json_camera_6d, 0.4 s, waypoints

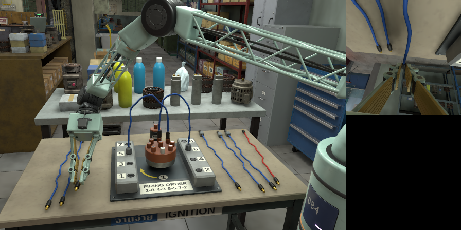R -330 219 994, 3 85 -52, 100 2 8, 14. Base. Camera 655, 3 -94 -35
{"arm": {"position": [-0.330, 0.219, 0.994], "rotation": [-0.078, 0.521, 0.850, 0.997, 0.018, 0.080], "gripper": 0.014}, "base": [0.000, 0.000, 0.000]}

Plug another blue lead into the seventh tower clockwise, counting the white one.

{"arm": {"position": [-0.227, 0.114, 0.941], "rotation": [0.069, 0.085, 0.994, 0.995, 0.063, -0.075], "gripper": 0.000}, "base": [0.000, 0.000, 0.000]}
